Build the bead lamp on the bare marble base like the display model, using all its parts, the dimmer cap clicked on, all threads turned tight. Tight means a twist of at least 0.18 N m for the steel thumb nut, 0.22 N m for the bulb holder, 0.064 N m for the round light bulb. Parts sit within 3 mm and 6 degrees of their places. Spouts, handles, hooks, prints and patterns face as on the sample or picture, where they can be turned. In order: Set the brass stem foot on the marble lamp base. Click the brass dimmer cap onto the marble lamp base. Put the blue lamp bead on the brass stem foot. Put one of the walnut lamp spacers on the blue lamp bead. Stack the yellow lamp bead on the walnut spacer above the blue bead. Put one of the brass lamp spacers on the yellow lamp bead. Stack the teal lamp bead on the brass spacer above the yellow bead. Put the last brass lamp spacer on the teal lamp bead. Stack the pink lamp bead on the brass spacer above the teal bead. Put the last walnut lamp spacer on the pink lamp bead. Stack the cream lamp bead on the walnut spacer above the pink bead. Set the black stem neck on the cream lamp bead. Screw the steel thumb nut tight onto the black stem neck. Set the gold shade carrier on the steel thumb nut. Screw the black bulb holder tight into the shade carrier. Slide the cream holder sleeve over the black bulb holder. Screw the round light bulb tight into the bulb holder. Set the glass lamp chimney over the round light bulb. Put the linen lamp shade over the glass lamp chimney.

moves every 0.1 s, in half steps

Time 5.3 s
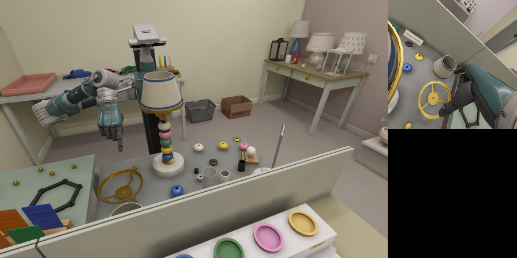C531 R433598394501600500529499404071t515488623i515605624m506543575r490540567l478539560e351586428

R522516472502512495500t500504501i500491502
R533528453503520492500t500509502i500485502
R543538439501526488500t500511501i500484497
R557550430502528486500t500512500i500488493
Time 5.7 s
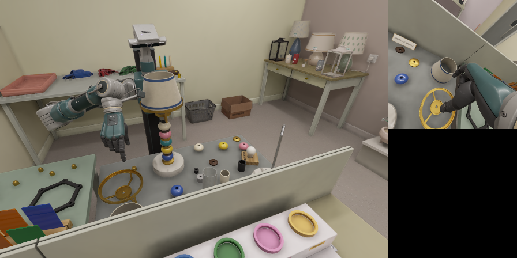C531 R439603385507600501517500401056t515496625i515591625m506543575r490540567l478539560e357589424

R567562427501528484500t500510496i500496496
R575570434499526485500t500510492i500498496e563534474
R579576443500524487500t501512500i501489496m500500498r500500498l501501499e566536476
R583578455498520487500t500497502i500499497m500501500r500500499l501500500e568540480
